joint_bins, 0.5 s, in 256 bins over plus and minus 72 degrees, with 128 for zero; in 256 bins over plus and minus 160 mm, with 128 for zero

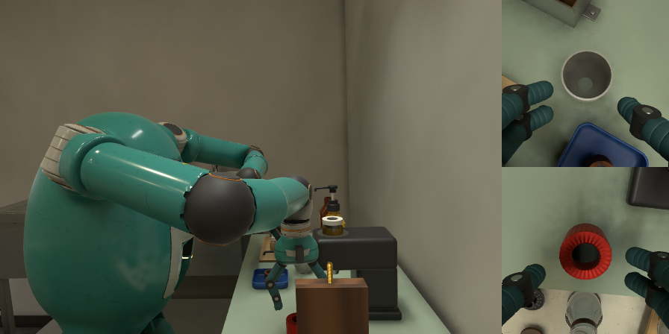R joints 74 49 -73 110 -103 84 -113, 399 -116 78, 0 1 -100, 99 16 0, 66, tips 0 -42 146, 12 41 147, -12 41 147. L joints 64 57 -73 136 -140 101 27, 384 205 98, 47 23 -85, 45 -89 0, 53, tips 0 36 145, 12 -34 146, -12 -35 147. Torso joints 485. Base. Camera 394 -868 460, -10 99 -12, 99 10 -6

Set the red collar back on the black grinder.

123 125 124 124 120 123 127 135 128 128 128 128 128 128 128 128 128 128 128 128 128 128 128 128 108 128 128 128 128 128 128 128 128 128 128 128 128 128
